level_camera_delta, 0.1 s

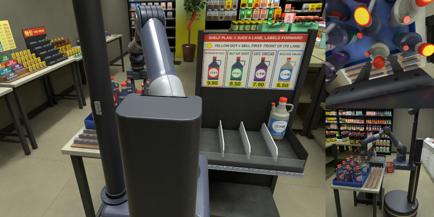R -133 417 1078, 0 100 -1, 99 -1 -17, 52. Base. Camera 642, -1 44 90, 100 2 0

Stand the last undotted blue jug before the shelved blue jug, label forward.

R500507501500500500500
